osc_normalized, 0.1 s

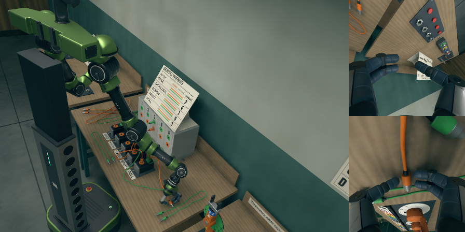R 150 -684 6, -4 -18 -98, 92 -39 3, 28, tips 0 -23 130, 12 22 131, -12 22 131. L 572 420 344, 33 42 -85, -37 88 29, 30, tips 0 24 129, 12 -23 131, -12 -23 131. Base. Camera -696 -1148 1359, 69 43 -59, 59 -80 11

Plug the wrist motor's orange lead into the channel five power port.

[0.000, 0.000, 0.000, 0.000, 0.000, 0.000, 0.56, 0.000, 0.000, 0.000, 0.000, 0.000, 0.000, 0.000, 0.000, 0.000, 0.000, 0.000, 0.000, 0.000, 0.000, 0.000, 0.52, 0.000, 0.000, 0.000, 0.000, 0.000, 0.000, 0.000, 0.000, 0.000, 0.000, 0.000, 0.000]
